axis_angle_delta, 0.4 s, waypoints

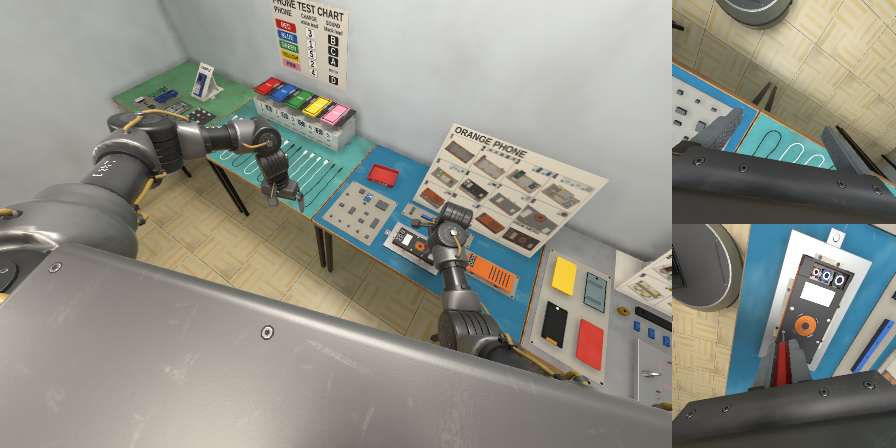R 534 -213 92, 0 0 -100, 98 19 0, 16. L 532 314 170, 0 0 -100, 0 100 0, 110. Base. Camera 114 18 841, 50 13 -86, 26 -97 0

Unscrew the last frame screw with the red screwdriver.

right position: 0.1 0.1 -0.2; rotation: 0.00 -0.01 1.00 50.5; gripper: 0.0
left position: 0.1 0.0 0.0
base: 0.0 0.0 0.0
